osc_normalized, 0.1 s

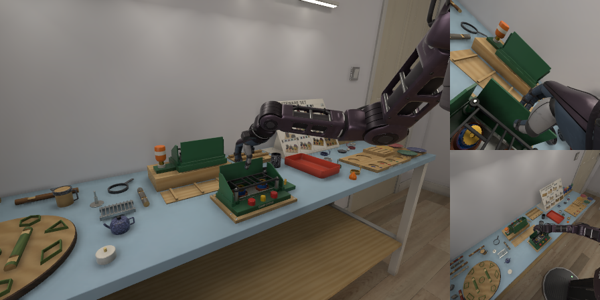R 513 -297 103, 7 -4 -100, 91 -41 8, 23, tips 12 22 104, 20 57 105, 5 57 105, -8 34 54, -18 33 48. Base. Camera 169 280 355, 56 -77 -29, -81 -58 -1

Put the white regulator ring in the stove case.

[-0.004, -0.013, 0.068, 0.002, 0.000, -0.014, 0.36, 0.000, 0.000, 0.000, 0.000, 0.000, 0.000, 0.000, 0.000, 0.000, 0.000, 0.000, 0.000, 0.000, 0.000, 0.000, 0.000, 0.000, 0.000]
